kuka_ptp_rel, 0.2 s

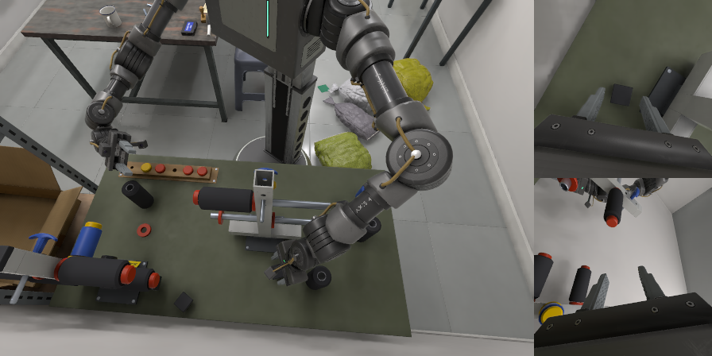R joints 48 15 -47 54 -40 59 74, 622 -8 293, 4 92 39, -73 -24 64, 52. L joints 86 58 -124 83 -32 5 -98, 552 468 76, 27 -20 -94, -59 -81 0, 62. Torso joints 835. Base. Camera 651 505 884, -35 -29 -89, -64 77 0

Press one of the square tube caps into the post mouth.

R: PTP_REL {A1 -0.03, A2 -0.01, A3 0.04, A4 0.09, A5 0.00, A6 -0.10, A7 0.01}
L: PTP_REL {A1 -0.03, A2 0.04, A3 -0.03, A4 0.06, A5 0.08, A6 -0.03, A7 -0.01}
